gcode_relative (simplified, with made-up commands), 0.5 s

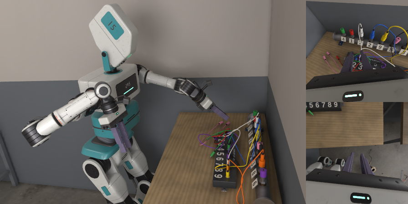R 335 -361 1049, 24 0 -97, 0 -100 0, 27. L 629 113 996, 57 40 -71, 58 -82 1, 27. Base. Camera 943 -1180 1659, -45 81 -39, 89 44 -11

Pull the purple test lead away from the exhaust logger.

T2 G91 G1 X-86.5 Y-28.8 Z-12.4 A-10.2 B13.8 C9.1 S27.2
